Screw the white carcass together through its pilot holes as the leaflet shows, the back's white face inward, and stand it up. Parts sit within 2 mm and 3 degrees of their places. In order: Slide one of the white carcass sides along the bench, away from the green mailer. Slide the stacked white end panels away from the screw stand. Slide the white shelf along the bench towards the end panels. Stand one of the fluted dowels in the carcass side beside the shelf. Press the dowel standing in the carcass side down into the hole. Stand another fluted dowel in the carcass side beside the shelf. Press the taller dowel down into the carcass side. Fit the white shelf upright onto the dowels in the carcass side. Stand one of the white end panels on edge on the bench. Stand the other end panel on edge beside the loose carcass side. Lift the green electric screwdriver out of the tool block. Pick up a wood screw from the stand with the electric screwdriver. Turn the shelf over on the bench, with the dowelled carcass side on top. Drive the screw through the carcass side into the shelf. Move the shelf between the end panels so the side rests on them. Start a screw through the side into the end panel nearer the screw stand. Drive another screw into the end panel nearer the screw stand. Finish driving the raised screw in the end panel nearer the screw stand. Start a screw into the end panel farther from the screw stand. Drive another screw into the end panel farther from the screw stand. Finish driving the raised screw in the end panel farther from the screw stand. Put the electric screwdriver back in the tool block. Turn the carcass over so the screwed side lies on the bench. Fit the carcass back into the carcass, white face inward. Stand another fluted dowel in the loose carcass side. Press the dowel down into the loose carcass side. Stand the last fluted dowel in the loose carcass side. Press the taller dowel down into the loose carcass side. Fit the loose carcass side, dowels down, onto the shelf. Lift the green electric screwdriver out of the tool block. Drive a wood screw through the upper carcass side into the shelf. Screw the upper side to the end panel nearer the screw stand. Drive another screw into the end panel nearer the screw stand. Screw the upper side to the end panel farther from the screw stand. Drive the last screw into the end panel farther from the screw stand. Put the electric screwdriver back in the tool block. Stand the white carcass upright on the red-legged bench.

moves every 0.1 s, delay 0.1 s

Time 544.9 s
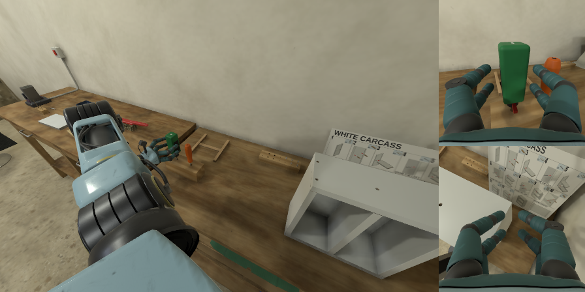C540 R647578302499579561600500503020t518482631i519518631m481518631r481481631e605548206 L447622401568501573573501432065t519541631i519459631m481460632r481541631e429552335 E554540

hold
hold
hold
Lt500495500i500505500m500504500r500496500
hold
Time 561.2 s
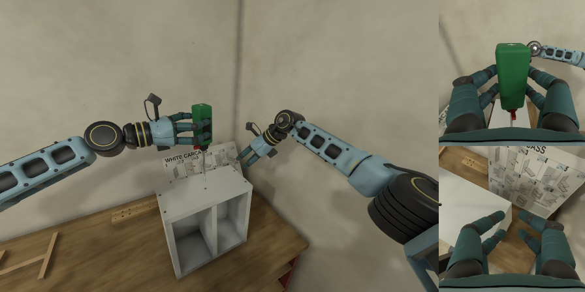C527 R527583389449579534555500583020t518482631i519518631m481518631r481481631e582553299 L490538360587503549549502413035t518525630i519474631m481474631r481525630e392555278 E499527

L500515498
L501516498
L501515498
L501513498
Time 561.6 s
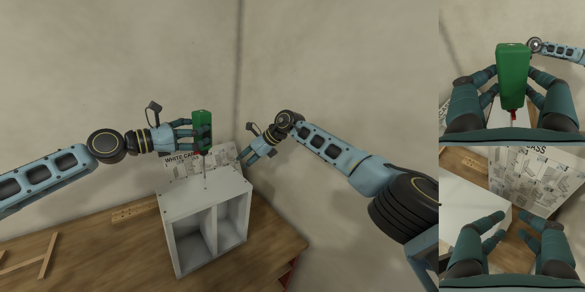C527 R527583389449579534555500583020t518482631i519518631m481518631r481481631e582553299 L490543360587502549549501413035t518525630i519474631m481474631r481525630e391558278 E499527

L501510498
hold
hold
hold
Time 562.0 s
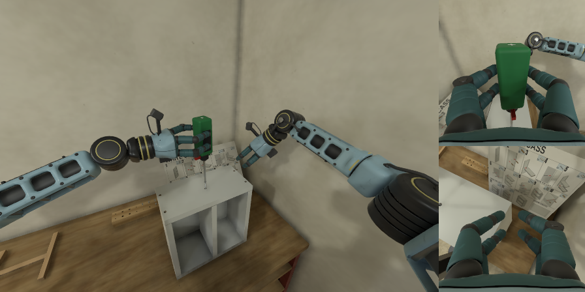C527 R527583389449579534555500583020t518482631i519518631m481518631r481481631e582553299 L490547360587502549549501413035t518525630i519474631m481474631r481525630e391561278 E499527

hold
L500504498
L500508498
L500510499
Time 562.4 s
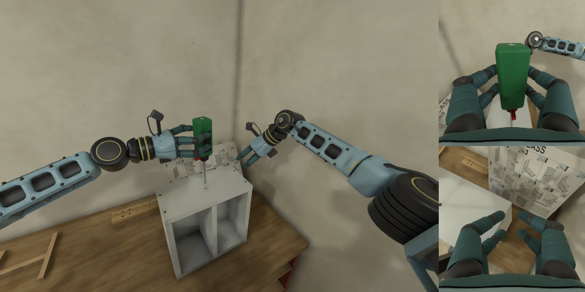C527 R527583389449579534555500583020t518482631i519518631m481518631r481481631e582553299 L490547360587502549549501413035t518525630i519474631m481474631r481525630e391561278 E499527

L500508500
L501507500
L501508501
L501509501
